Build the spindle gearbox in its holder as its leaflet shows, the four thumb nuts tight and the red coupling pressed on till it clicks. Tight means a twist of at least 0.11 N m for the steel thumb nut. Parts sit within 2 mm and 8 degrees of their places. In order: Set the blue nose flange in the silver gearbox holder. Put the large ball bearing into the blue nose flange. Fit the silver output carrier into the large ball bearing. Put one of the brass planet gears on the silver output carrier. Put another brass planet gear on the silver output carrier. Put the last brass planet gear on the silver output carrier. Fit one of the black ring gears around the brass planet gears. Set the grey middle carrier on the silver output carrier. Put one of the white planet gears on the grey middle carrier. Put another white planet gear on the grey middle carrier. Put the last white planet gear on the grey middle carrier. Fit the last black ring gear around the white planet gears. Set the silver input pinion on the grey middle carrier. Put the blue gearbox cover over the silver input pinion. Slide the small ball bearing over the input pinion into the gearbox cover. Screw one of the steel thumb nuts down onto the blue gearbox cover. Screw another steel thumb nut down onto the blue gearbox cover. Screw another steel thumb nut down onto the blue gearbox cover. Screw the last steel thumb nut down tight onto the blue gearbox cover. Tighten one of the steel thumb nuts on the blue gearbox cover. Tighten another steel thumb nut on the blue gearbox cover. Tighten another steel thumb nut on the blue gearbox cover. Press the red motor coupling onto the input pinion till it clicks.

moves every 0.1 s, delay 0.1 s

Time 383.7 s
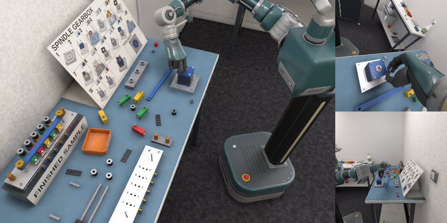C552 R512701465500600500550500413018t516531624i524565625m506564626r490542558l478541553e558645536

R501499498500440501500i500498500r500497504l501499504
R501499499500440500500r500498504l501499504
R501500499501440500500l500500502e485498456
R501500499501440501500r500500502e492486460
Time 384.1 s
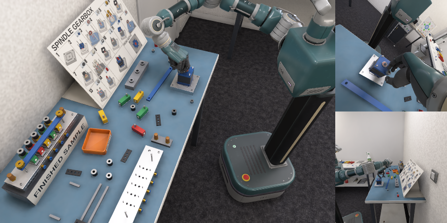C552 R512701465500600499597500478021t515529625i523565625m506565626r490540563l479539558e548646519

R502499499501440501500l500500501e498479466
R502499499501440501500r500501501e502475472
R502499499501441501500r500501501e506474481
R502499500501441501500
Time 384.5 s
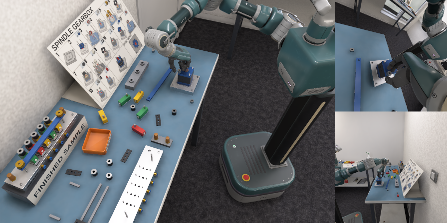C552 R512701464500600499583501556021t515529625i523565625m506565626r490540565l479539560e547640506

R502500500500440501500e509482503
R502500500500440500500
R502500500500441500500
R502499499500441500500
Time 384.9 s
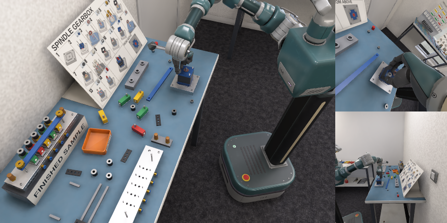C552 R512701464500600500515500599021t515529625i523565625m506565626r490540566l479539560e551631506

R502500499499440500500e515493536
R503500499499440500500e516501543
R503500499499441500500
R502500499499441501500
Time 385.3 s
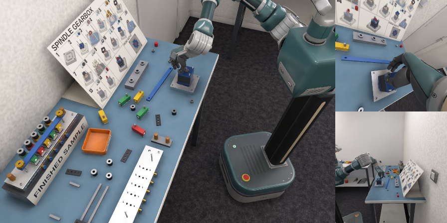C552 R512701464501600500437501578021t515529625i523565625m506565626r490540566l479539560e556629520

R502500499499441501500t500501500m500499500
R502502499498441500500t500506499i500498500m500497499r500500499l500500499e527523553
R502503499498442500500t500503500r499500500l501500500
R501503499498446501500t500505500i500495500m500495500
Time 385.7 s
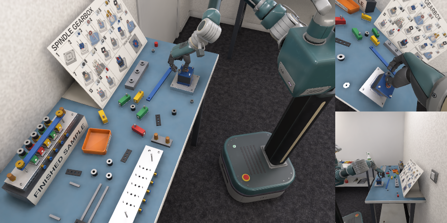C552 R513701464501600500400501508019t515531624i523564625m506564625r490540566l479539560e565636540

R501503499498451501500i500495500r500500501
R499501499498463501500t500504500i500495500m500496500e512515517
R499500500498481500500t500502499i500499499m500499499
Rt500507498i500498499m500498499r500500498l500500498
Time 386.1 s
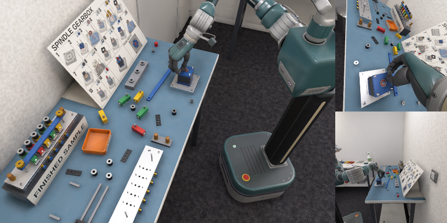C552 R513702465500600500417500444010t516534625i523559626m506559625r490540566l479539560e572645551

Rt500512496i499496498m500497498r500500497l500500497
Rr500500497
Rt499512496i499495499m500497499r500500497l501500497
Rr500500497
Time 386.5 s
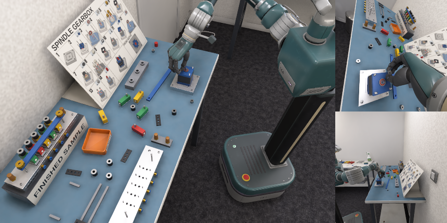C552 R513703465500600499420500440008t516535624i523559625m506558624r490540563l479539557e572645552

R500500499501503500500r500500497l501501498
R501500499501518499500r500500497l500500498e494506497
R501501499501535499500l500500498
R500501499501548500500r500501497l500500498
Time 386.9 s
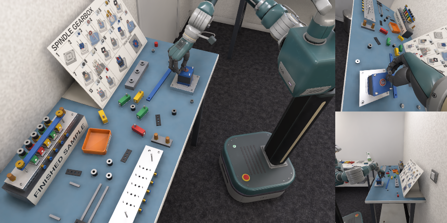C552 R513702465500600500415500447007t515536624i523559625m506558625r490540560l479540554e571645551

R500500500502555500500
R500501500502559500500t502510497l500501499
R499501500502561500500
R499500501502561500500t503511497r499501499l500501499
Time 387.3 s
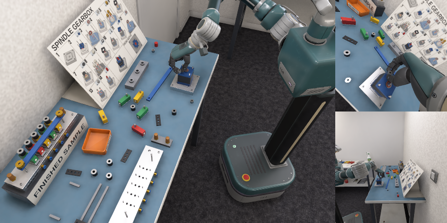C552 R513702464500600499401501515007t514536624i524558625m506558625r490541557l479540552e563640540

R499500501502561499500
R500500501502561499500e481488449
R500500501502561499500r500502499l500501499e487483450
R500500501502561500500e492482453
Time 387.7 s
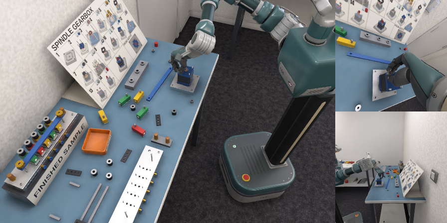C552 R513703464500600499444501583007t514535624i523557625m506557624r490542556l478541551e553636520

R499500501502561500500e493492461
R499499501501561500500
R499499501501560499500
R500499501500560499500
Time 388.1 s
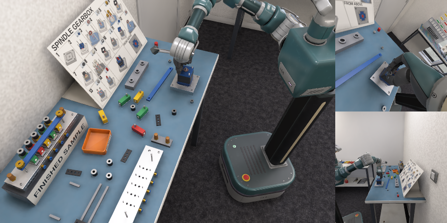C552 R512703464499600500523501597007t514535624i523557625m506558625r490543556l478542551e550632505

R500499501501560499500t505512496e494513498
R500499501501561500500
R500499501501561500500
R500499501500561500500
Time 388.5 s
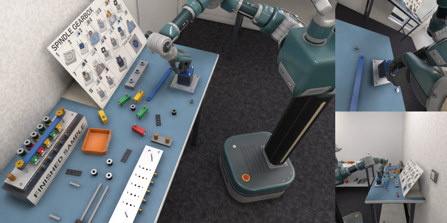C552 R512703464500600500587500550007t514537624i523558625m506559625r490543556l478542551e547638504

R500499501500560500500t505509497i499495498m500494498
R500499501500560500500
R501499501500561500500
R501499500499561500500e522506553
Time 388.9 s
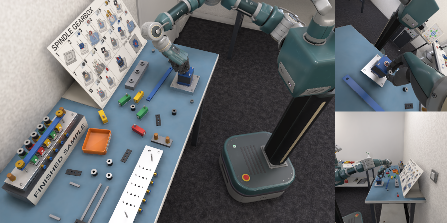C552 R512703464500600501596501471007t516538623i524559625m506560626r490543556l478542551e550640516

R501499500499561500500
R501499500499561500500e530507552
R501499499500561500500t502508497i498493497
R501499499500559500500
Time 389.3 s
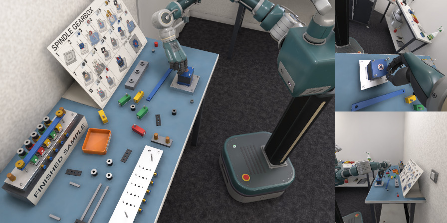C552 R512703465500600501544501410007t517538623i524560625m506559625r490543556l478542551e560640536

R501499498500557500500
R501499498499548500500
R501499499499528501500
R500499499i499495499m500496498
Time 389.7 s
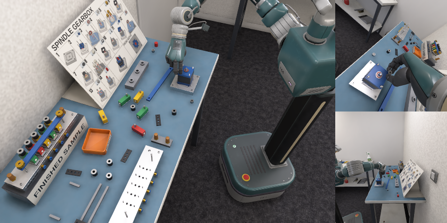C552 R513703465501600501470501405007t516536624i523559625m506558625r490543556l478542551e572633545

R500499499500502500500
hold
hold
Rt502509498
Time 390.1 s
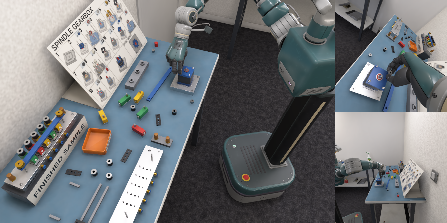C552 R513703465501600500461500408007t515536624i524558625m506558625r490543556l478542551e573631545

Rt501504499i500498499m500499499
Rt500499500i500501500m500501500
Ri500502500m500501500
Rt500498500i500502500m500502500
Ri500501500m500502500
hold
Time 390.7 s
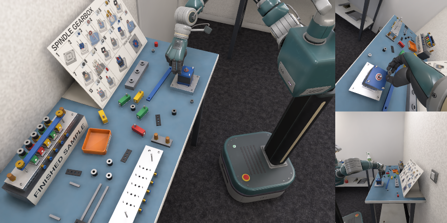C552 R512703465500600500461500408012t515533624i524561625m506560625r490543556l478542551e573630545

hold
Rt500499500i500501500m500501500
R501497499i500502500m500502500e500506504
R501494499t500499500m500503500r500499501l500500501e500507505
R501494500t500498500i500502500r500498504l500498504
Rt500498500r500499503l501497504
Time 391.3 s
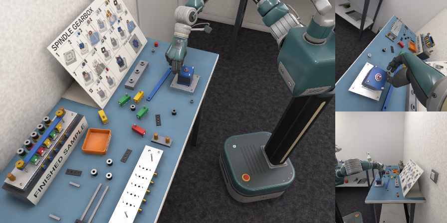C552 R512702465500600500461500408016t515532624i524563625m506563625r490543556l478542551e573632546

Rt500498500r500499506l500499504
Rl501500502
Rl501500502
R501496499500498500500t500497500i500503500m500503500r500500502l500500502
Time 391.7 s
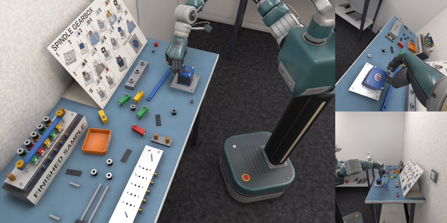C552 R512701465500600500461500408019t515530624i524564625m506564625r490541562l478540556e573632546

R501489500500495500500r500500502l500500502e499510505
R499484503500489501500r500500502l500500502e497517507
R496486508500479501500
R493491513500468500500r500499501
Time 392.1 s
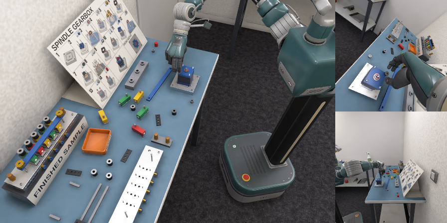C552 R512698465500600500468500405024t515527624i524567625m506567625r490541565l478540558e573635548

R492497516500458500500l501500501
R491501517500452500500
R491504518499450501500
R491505518499449501500e469510466
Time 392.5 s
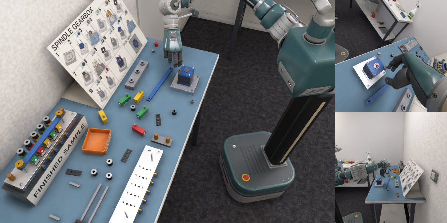C552 R509696472500600501520500402025t515527624i524567625m506567625r490540566l479539559e565643544

R491505519500449501500e470507462
R490505518501449501500e472502457
R490505519501449501500e474503457
R490505520501450500500
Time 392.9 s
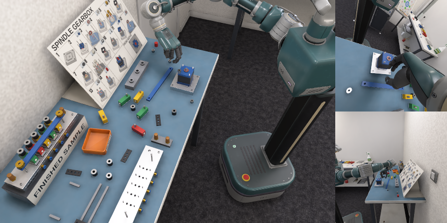C552 R505698479499600499578500437025t515527624i524567625m506567625r490540566l479539559e554646531

R491506520501453500500e485498464
R491506520501457501500e491483464
R489506523502456502500e496477466
R487506527502452502500e498486477
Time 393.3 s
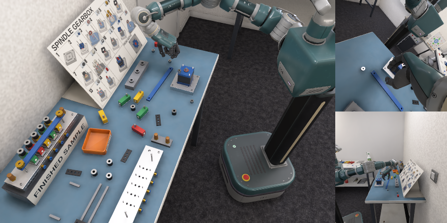C552 R500701487501600498600499497025t515527624i524567625m506567625r490540566l479539559e549644517

R483509535501449501500e499496492
R480511542501449501500e501499504
R476512548501458501500
R475513550501468502500e501512516
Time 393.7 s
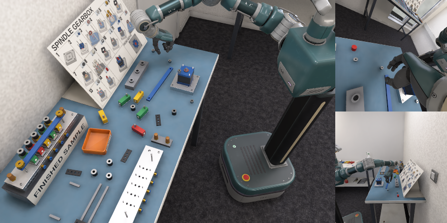C552 R494704500501600498580500560025t515527624i524567625m506567625r490540566l479539559e549640513

R475513548501478502500e499517515
R478512542502485502500e498518511
R483513532502490502500e497519507
R488516523501493502500e497518505
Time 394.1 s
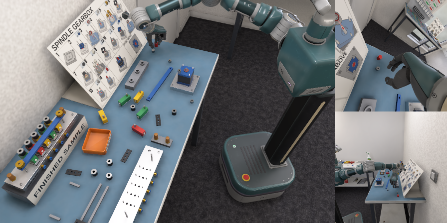C552 R484710519501600499555500583025t515527624i524567625m506567625r490540566l479539559e549645519

R494515514501496501500e498515503
R497511506501498501500e498510500
R500507500e498506498
hold
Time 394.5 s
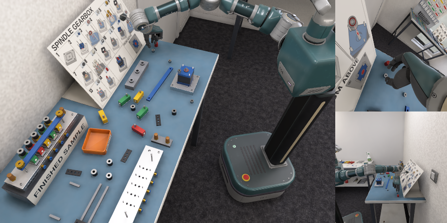C552 R481716526501600499550500587025t515527624i524567625m506567625r490540566l479539559e548650520

R501500499
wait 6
R502499499
hold
R502498500
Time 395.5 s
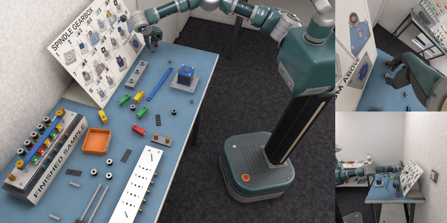C552 R480717526500600500550500587025t515527624i524567625m506567625r490540566l479539559e548651520

hold
hold
hold
R506506497
R509512496
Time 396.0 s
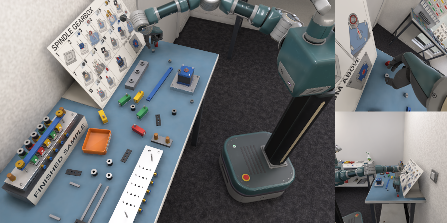C552 R480716526500600500550500587025t515527624i524567625m506567625r490540566l479539559e548650520

R509516497
R505516499
R502513499
R501510499
